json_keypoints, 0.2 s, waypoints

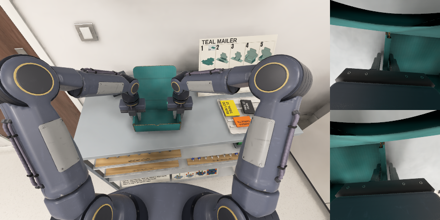R 485 -66 884, 0 0 -100, 5 -100 0, 22. L 474 144 882, 0 0 -100, 5 -100 0, 22. Base. Head 0 52. Camera 49 0 1493, 61 0 -79, 0 -100 0
{"right": {"points": [484.1, -66.7, 1004.2, 483.5, -45.4, 884.3, 485.6, -87.2, 884.2]}, "left": {"points": [473.9, 143.5, 1001.9, 475.2, 122.8, 881.8, 473.1, 165.1, 882.0]}, "base": [0.0, 0.0, 0.000], "head": [-0.001, 0.908]}

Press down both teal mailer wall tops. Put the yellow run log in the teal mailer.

{"right": {"points": [484.1, -66.4, 1015.0, 483.6, -45.2, 895.0, 485.7, -87.0, 894.9]}, "left": {"points": [474.0, 142.6, 1013.1, 475.3, 122.0, 893.0, 473.2, 164.2, 893.2]}, "base": [0.2, -0.1, 0.000], "head": [-0.003, 0.908]}
